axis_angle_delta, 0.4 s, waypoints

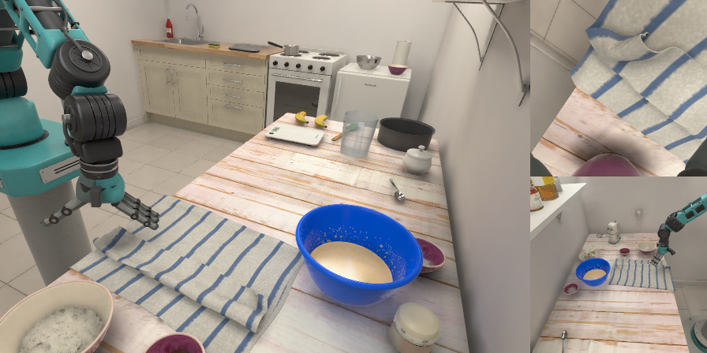R 161 497 68, 9 -10 -99, -64 76 -13, 106, tips 0 -93 99, 19 93 101, 0 93 101, -19 93 101. Camera 470 960 461, -81 -34 -48, -41 91 5

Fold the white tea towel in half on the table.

position: -3.0 3.8 0.9; rotation: 0.21 0.11 -0.97 10.7; thumb: 0.0 -0.1 -0.1; index: 0.0 0.0 0.0; middle: 0.0 0.1 0.0; ring: 0.0 0.1 0.0
